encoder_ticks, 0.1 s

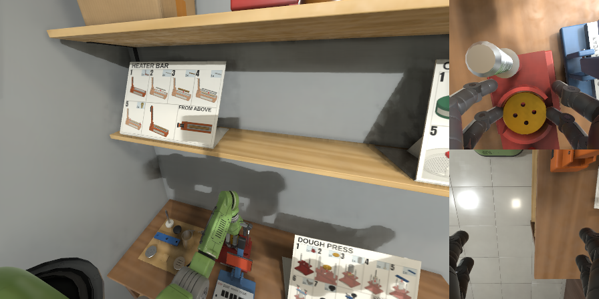R joints 70 -17 81 52 113 156 41, 219 -582 233, 0 0 -100, 100 3 0, 126, tips 18 -74 147, 18 74 147, -18 74 147, -18 -74 147. L joints -5 17 15 78 138 143 123, 537 99 127, -4 -22 -97, -98 18 0, 63, tips 18 39 146, 18 -39 146, -18 -33 147, -18 35 147. Torso joints 761. Base. Camera 118 27 874, 83 28 -49, 32 -95 0
2848,1852,2972,2636,3337,3819,2517,126,18,-74,147,18,74,147,-18,74,147,-18,-74,147,1990,2242,2216,2934,3616,3674,3452,63,18,39,146,18,-39,146,-18,-33,147,-18,35,147,761,0,0,2048

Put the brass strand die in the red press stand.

2847,1852,2973,2635,3336,3820,2517,126,18,-74,147,18,74,147,-18,74,147,-18,-74,147,1991,2241,2214,2936,3622,3668,3455,63,18,40,147,18,-40,146,-18,-33,147,-18,35,148,761,0,0,2048
